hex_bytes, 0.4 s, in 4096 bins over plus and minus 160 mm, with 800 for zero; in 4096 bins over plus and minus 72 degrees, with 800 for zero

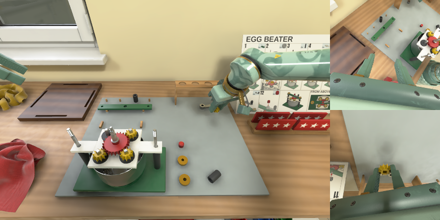R 191 378 433, -12 94 32, -94 0 -35, 27. L -366 191 348, 53 79 30, 48 0 -87, 50. Base. Head 0 42. Camera 1280, 0 67 74, 100 0 0

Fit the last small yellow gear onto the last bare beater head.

7BCC7C6807F77FE7D3D928008008008008008008C8800800800800800
